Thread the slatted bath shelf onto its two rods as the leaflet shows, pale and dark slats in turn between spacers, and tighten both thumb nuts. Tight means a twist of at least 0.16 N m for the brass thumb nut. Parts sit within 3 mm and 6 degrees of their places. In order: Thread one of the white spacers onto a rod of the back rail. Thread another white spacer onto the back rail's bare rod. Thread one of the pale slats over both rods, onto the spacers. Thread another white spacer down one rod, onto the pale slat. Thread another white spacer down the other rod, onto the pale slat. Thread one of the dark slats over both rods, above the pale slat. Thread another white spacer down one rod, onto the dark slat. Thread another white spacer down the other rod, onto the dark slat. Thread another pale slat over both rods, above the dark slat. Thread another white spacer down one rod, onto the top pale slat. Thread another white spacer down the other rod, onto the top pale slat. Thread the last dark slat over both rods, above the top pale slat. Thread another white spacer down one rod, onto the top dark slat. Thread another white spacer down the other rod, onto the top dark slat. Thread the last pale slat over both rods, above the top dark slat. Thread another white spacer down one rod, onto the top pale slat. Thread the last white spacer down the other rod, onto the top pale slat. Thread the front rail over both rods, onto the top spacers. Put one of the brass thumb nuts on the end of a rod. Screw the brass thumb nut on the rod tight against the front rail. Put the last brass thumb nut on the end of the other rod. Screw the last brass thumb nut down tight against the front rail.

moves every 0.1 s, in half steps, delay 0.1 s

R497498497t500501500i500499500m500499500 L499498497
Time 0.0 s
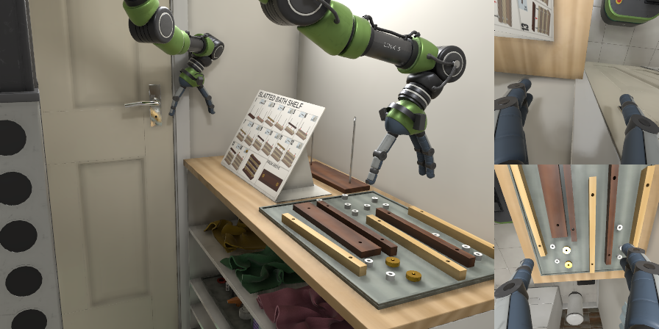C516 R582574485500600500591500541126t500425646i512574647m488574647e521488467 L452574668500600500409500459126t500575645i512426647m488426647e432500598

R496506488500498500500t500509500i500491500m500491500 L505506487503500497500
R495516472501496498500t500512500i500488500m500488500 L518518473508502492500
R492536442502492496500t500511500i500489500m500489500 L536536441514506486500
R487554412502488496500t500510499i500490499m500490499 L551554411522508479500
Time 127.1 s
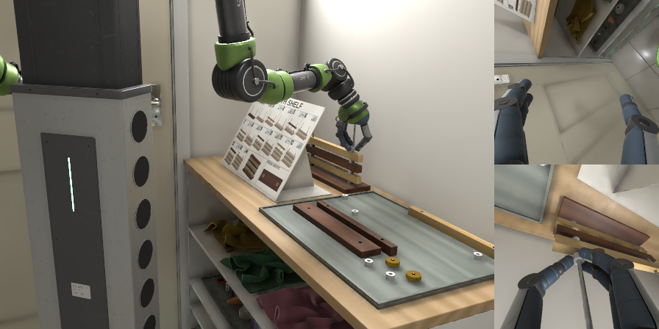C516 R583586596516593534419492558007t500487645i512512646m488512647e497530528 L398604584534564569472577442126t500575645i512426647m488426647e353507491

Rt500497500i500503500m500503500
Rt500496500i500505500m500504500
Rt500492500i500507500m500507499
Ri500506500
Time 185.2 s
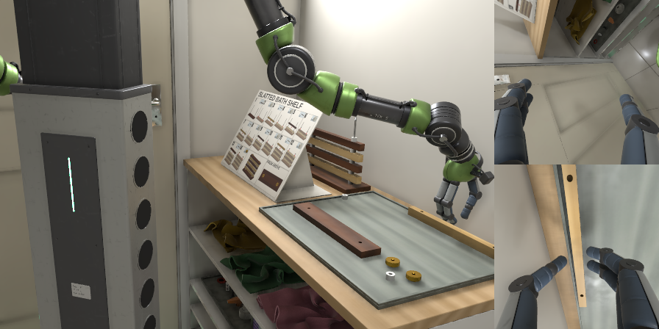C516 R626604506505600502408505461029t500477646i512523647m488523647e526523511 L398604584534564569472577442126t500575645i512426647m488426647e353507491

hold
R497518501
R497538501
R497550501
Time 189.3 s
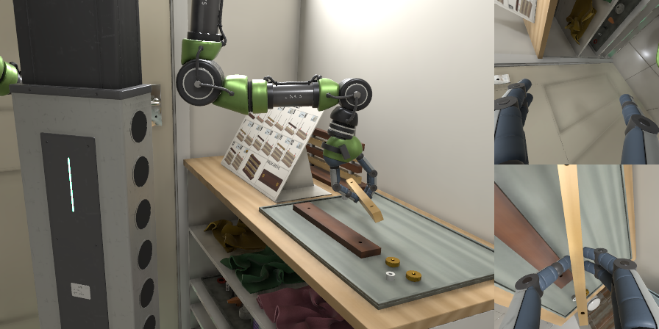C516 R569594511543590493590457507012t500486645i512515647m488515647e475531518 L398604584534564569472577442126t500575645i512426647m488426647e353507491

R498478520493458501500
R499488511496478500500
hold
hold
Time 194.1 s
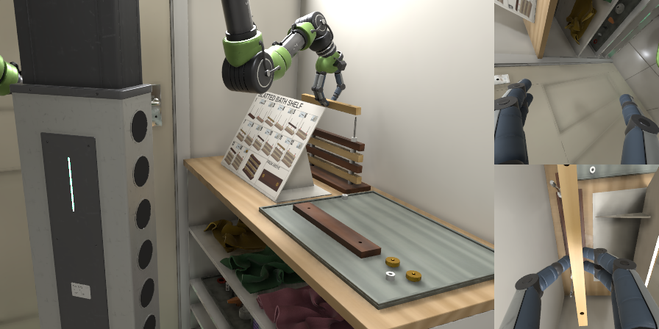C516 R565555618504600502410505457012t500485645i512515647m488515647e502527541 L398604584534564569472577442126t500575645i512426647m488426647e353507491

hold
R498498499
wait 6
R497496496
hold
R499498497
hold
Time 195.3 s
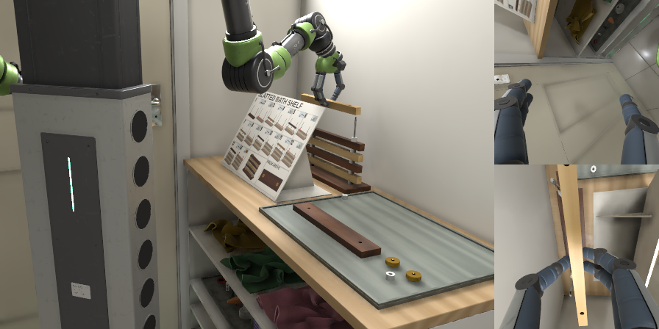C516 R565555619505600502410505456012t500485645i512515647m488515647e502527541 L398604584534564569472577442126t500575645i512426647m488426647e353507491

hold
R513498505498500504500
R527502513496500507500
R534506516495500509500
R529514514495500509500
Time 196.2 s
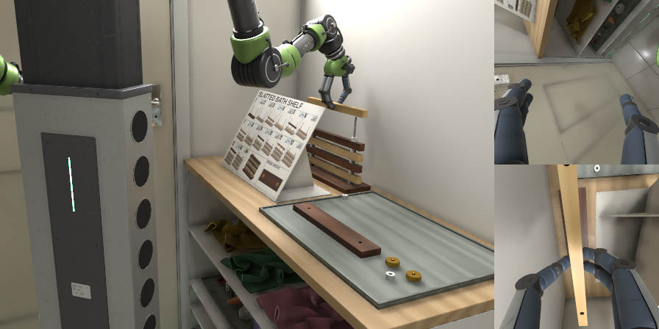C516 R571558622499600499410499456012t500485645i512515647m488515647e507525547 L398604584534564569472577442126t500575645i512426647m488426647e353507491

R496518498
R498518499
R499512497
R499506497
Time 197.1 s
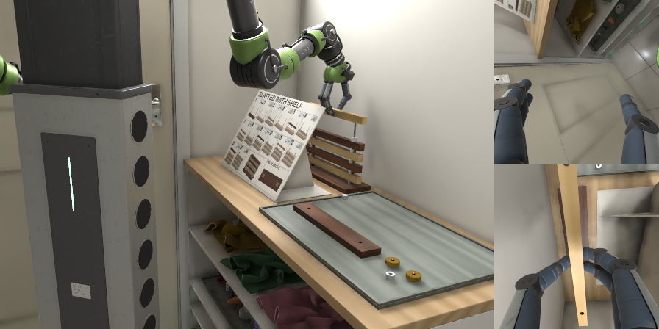C516 R571563621499600499410499456012t500485645i512515647m488515647e506525546 L398604584534564569472577442126t500575645i512426647m488426647e353507491

R498548499
R500556500
R499548497
R499534497
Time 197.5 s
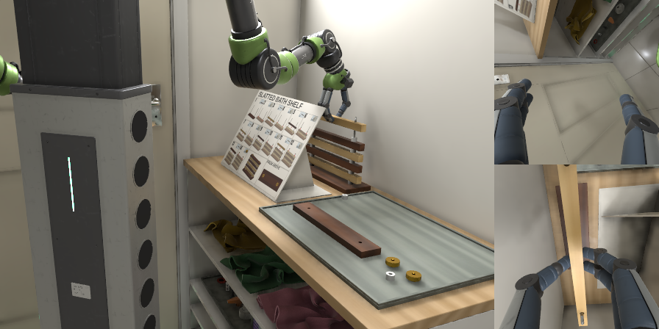C516 R571570622499600499410498456012t500485645i512515647m488515647e506525545 L398604584534564569472577442126t500575645i512426647m488426647e353507491

hold
R498506499t500512496i500487495m500487495
R498500499t500504499i500495499m500495499
Rt500499500i500501500m500501500
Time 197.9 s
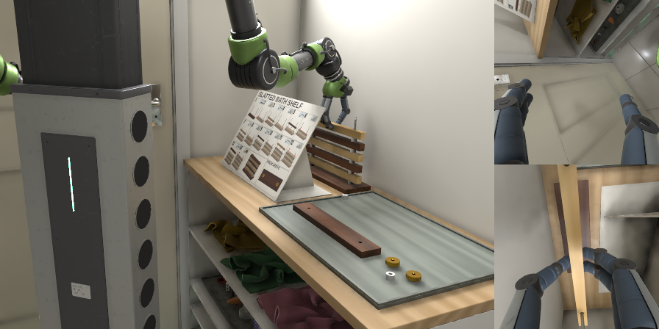C516 R571574622499600499410499456012t500485645i512515647m488515647e505526545 L398604584534564569472577442126t500575645i512426647m488426647e353507491

Rt500498500i500502500m500502500
Rt500497499i500503499m500503499
Rt500496500i500504500m500504500
Rt500493500i500507500m500507500
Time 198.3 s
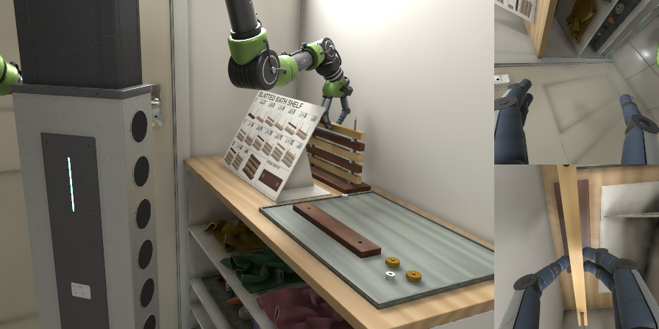C516 R571574622499600499410499456017t500482645i512517647m488517647e505526544 L398604584534564569472577442126t500575645i512426647m488426647e353507491

hold
hold
hold
hold
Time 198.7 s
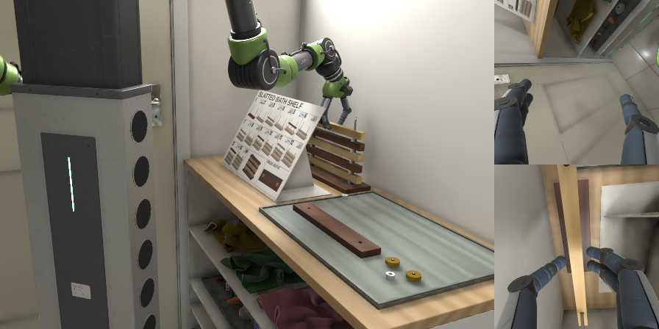C516 R571574622499600499410499456031t500476645i512523647m488523647e505526544 L398604584534564569472577442126t500575645i512426647m488426647e353507491

hold
R497470494498506499500
R493442485498518499500t500504500i500495500m500495500
R484430466495540497500t500503499i500497499m500497499
R480438446490562497500t500509497i500493498m500493498
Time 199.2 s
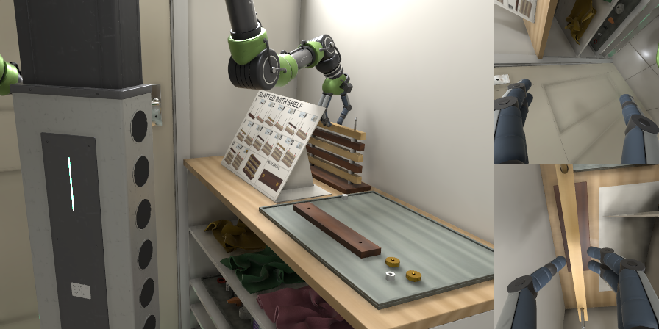C516 R570570621499600499409499459030t500476645i512523647m488523647e505526545 L398604584534564569472577442126t500575645i512426647m488426647e353507491

R480450428488578498500t500503499i500498499m500498499
R487460415487584500500t500508498i500494499m500493499
R498472403487588502500t500499501i500500501m500500501
R509482391489588503500t500506499i500495499m500495499
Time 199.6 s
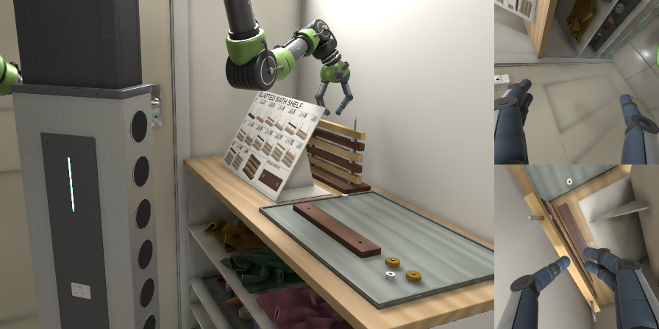C516 R568561610499600494400499498018t500483644i512518645m488518645e504526544 L398604584534564569472577442126t500575645i512426647m488426647e353507491

R525496375491586504500t500496502i500503501m500503501
R537510361491582504500
R551526352495570504500
R557538349499558502500
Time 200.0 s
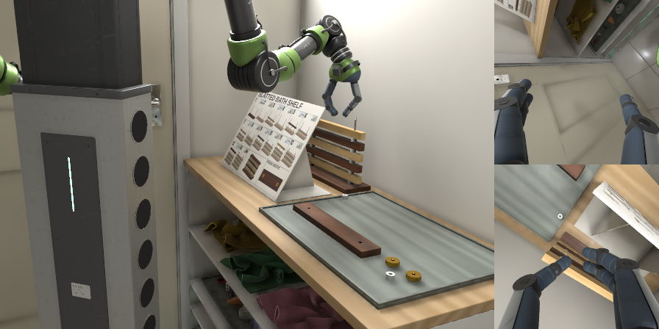C516 R571560591493599491411498546018t500482645i512518646m488517646e505527540 L398604584534564569472577442126t500575645i512426647m488426647e353507491

R560550348500546500500
R555558350502536496500t500499500
R540564348503530495500
R522564348504530493500
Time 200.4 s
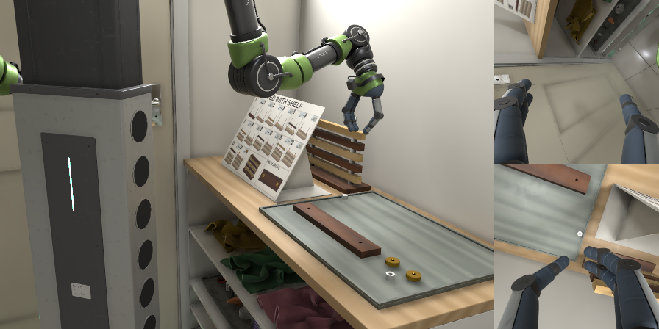C516 R581567566490599494429497571021t500480645i512519646m488519646e506529532 L398604584534564569472577442126t500575645i512426647m488426647e353507491

R499560344502534492500
R478552344501540494500
R460546344498546495500
R450540345497550496500
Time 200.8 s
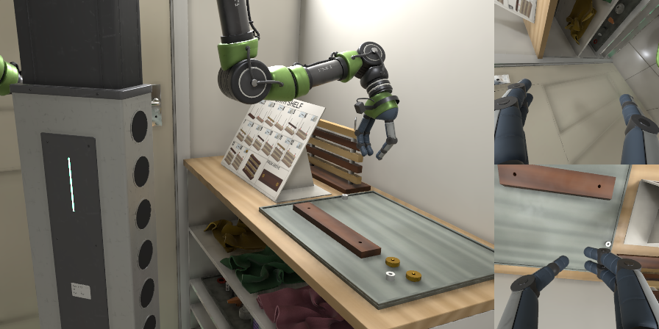C516 R583578540492600498444497583022t500480645i512519646m488519646e498531522 L398604584534564569472577442126t500575645i512426647m488426647e353507491

R448538344497554496500
R448538344497556496500
R456540344497556496500
R464542341496554498500
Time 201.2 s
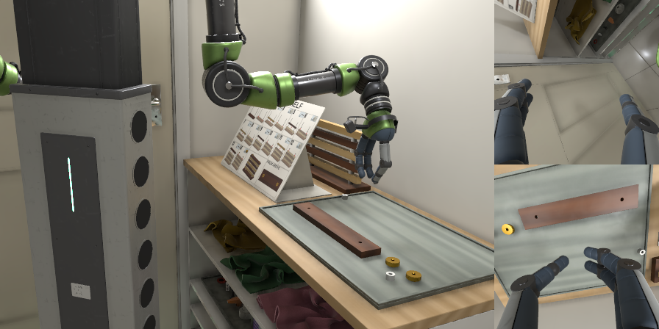C516 R575585513494600500472498596022t500480645i512519646m488519646e488532518 L398604584534564569472577442126t500575645i512426647m488426647e353507491

R475546341496550498500
R484550341495548497500
R495554342496544495500
R504556347496538495500
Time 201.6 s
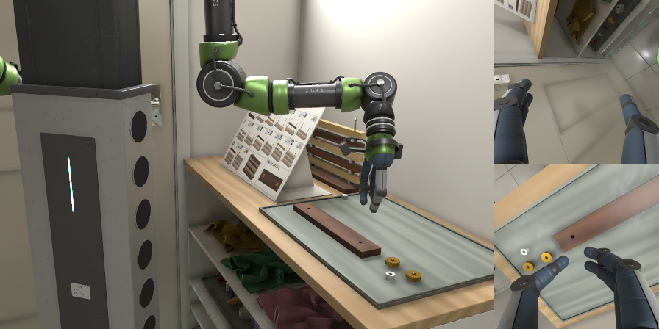C516 R570592486495600501502499600022t500480645i512519646m488519646e488532517 L398604584534564569472577442126t500575645i512426647m488426647e353507491

R510552364497532494500
R513544389496524495500
R509530425497516496500
R508516456
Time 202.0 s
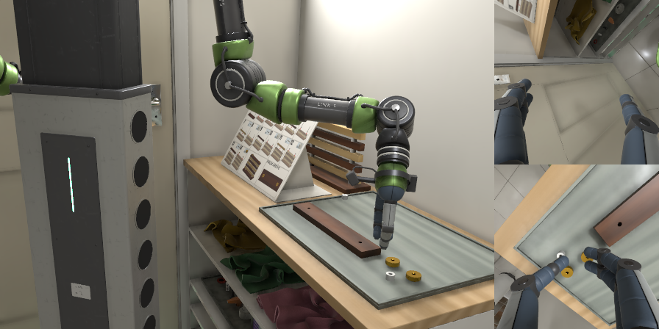C516 R571601463499600501523499597022t500480645i512519646m488519646e498531513 L398604584534564569472577442126t500575645i512426647m488426647e353507491

R505508475498504499500
R504506484498502499500
R503506486498502499500
R503506486498502499500
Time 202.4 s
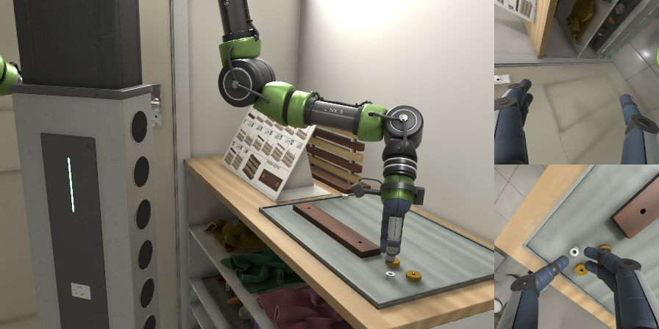C516 R572604456499600501526500596022t500480645i512519646m488519646e502530510 L398604584534564569472577442126t500575645i512426647m488426647e353507491

hold
hold
hold
hold
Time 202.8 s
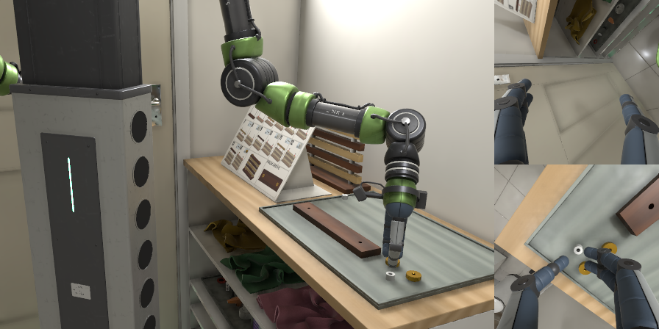C516 R573605454500600500527500596022t500480645i512519646m488519646e503530509 L398604584534564569472577442126t500575645i512426647m488426647e353507491

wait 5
R498498504
hold
hold
R499500502
hold
hold
hold
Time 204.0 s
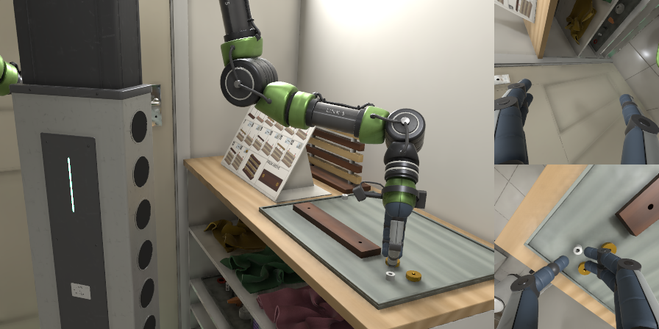C516 R573605455500600500527500596022t500480645i512519646m488519646e503530509 L398604584534564569472577442126t500575645i512426647m488426647e353507491

R500520500
R499540502
R499550502
R500544500501502498500t500504500i500496500m500496500
R500530500t500505500m500495500
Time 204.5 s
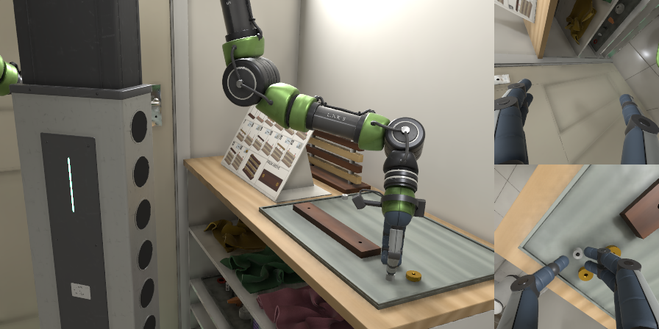C516 R573610455499600500527500596022t500480645i512519646m488519646e504530509 L398604584534564569472577442126t500575645i512426647m488426647e353507491

Ri500496500
R497506501t500505500i500495500m500495500
Rt500505500m500495500
Rt500505500i500495500m500495500
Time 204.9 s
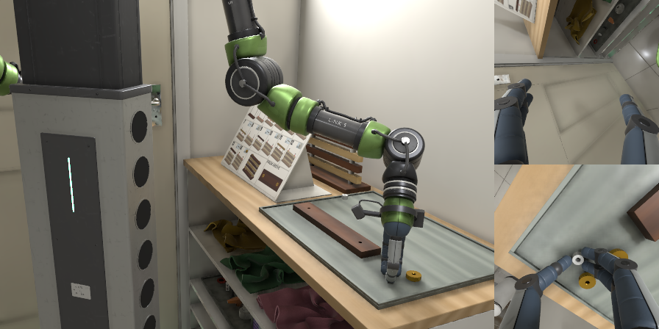C516 R573614455500600500528500596012t500485645i512515646m488514646e505529508 L398604584534564569472577442126t500575645i512426647m488426647e353507491

Rt500501500i500499500m500499500
Rt500503498i500497499m500498499
R500496504t500507497i500495498m500495498
R500474512503508499500t500509496i500494497m500494497
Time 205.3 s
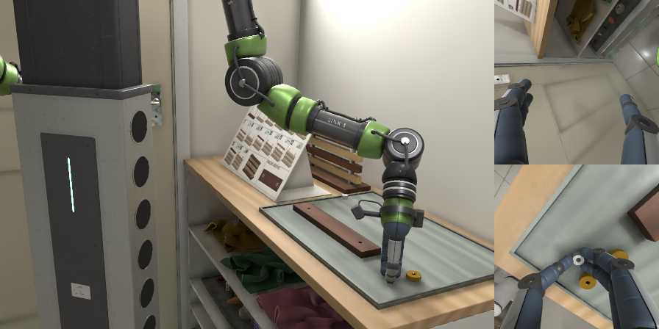C516 R573614455500600500528500596009t500487646i512513647m488512647e505529508 L398604584534564569472577442126t500575645i512426647m488426647e353507491

R501452523505520498500t500508497m500494497
R504444548514542496500i500493497m500493497
R505452571520560493500m500494498
R507464588525574488500
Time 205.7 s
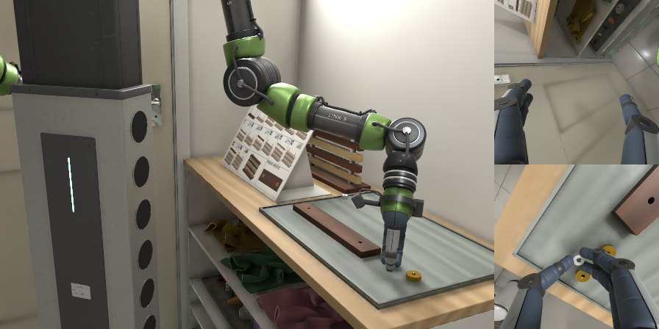C516 R573609458502600503538496592007t500488645i512513646m488511646e504530509 L398604584534564569472577442126t500575645i512426647m488426647e353507491

R507472595524580486500
R507478600522582485500
R506482606520584484500
R506484610519584483500
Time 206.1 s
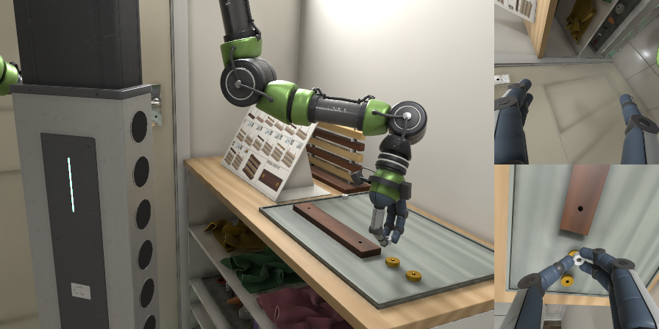C516 R575603474514598513573481566006t500488645i512513646m488511646e502530511 L398604584534564569472577442126t500575645i512426647m488426647e353507491

R507484613515584481500
R506484617512584482500
R505484624510586482500
R503480632510586485500
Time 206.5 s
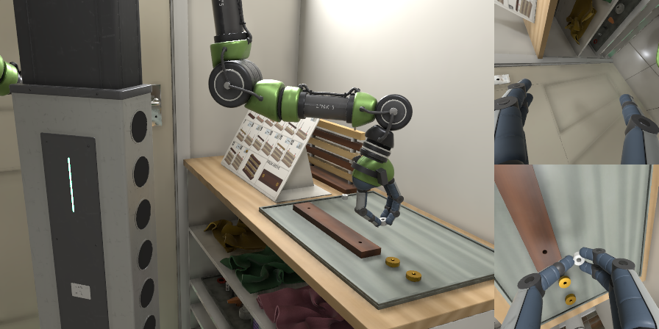C516 R577600492531595510592468522006t500488645i512513646m488511646e494531515 L398604584534564569472577442126t500575645i512426647m488426647e353507491

R502474638508586489500
R499458643509586496500
R496440648511584501500
R495422647512584507500
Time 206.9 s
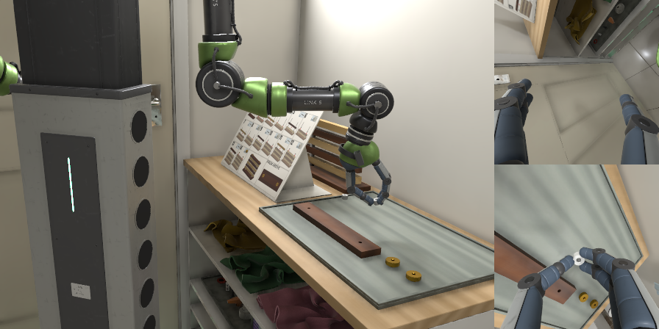C516 R578596515539592495589461474006t500488645i512513646m488511646e486532518 L398604584534564569472577442126t500575645i512426647m488426647e353507491

R496410644513582509500
R498404640514582512500
R499404639516582513500
R503408636517584511500
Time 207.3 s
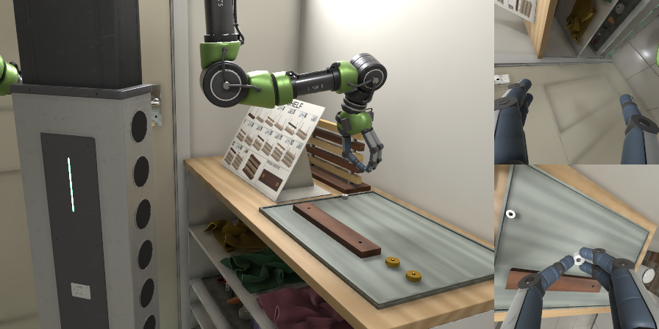C516 R577582538530594483567467434006t500488645i512513646m488511646e489532518 L398604584534564569472577442126t500575645i512426647m488426647e353507491

R507412634518586512500
R508420632519586511500
R511428629521586512500
R514438629522584510500
